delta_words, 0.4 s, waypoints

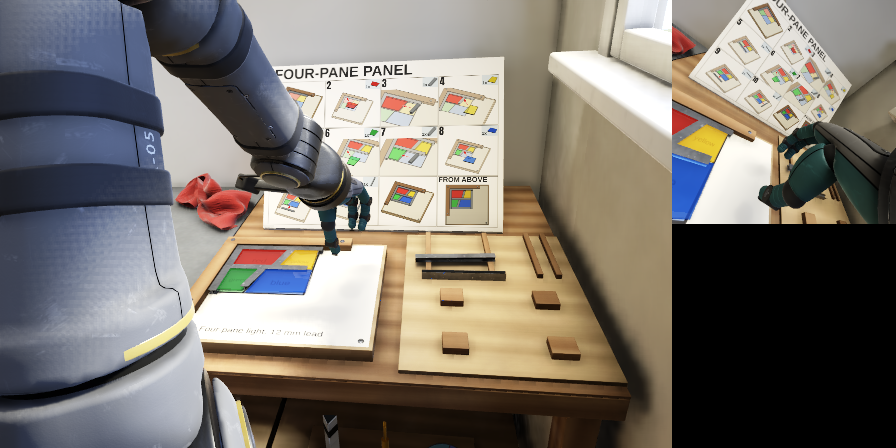R -7 318 616, 4 98 18, 52 -17 83, 46, tips 13 10 104, 20 68 105, 5 69 105. Base. Camera 1269, -3 44 90, 100 7 0

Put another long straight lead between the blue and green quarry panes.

R right 148 down 13 away 30 tipnear 1 ccw 25 tipright 8 open 1t500500500i500500500m500500500 B500500500
